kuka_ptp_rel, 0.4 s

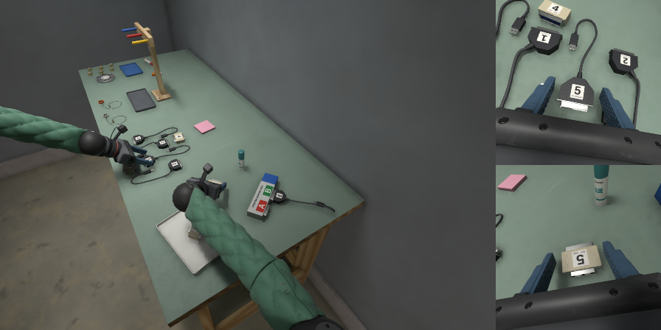R joints 69 -13 -103 85 -165 59 79, 613 529 31, 59 56 -58, 69 -72 0, 74. L joints 71 115 -112 116 -153 7 57, 424 784 30, 73 5 -68, 8 -100 1, 70. Torso joints 743. Camera 415 -72 748, 35 61 -71, 88 -48 2

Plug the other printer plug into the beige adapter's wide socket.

R: PTP_REL {A1 0.72, A2 -0.66, A3 -1.73, A4 -1.31, A5 0.07, A6 -1.30, A7 1.80}
L: PTP_REL {A1 3.52, A2 -0.52, A3 -3.07, A4 -0.81, A5 2.21, A6 0.52, A7 -3.23}
SET_torso({t1 -1.7})
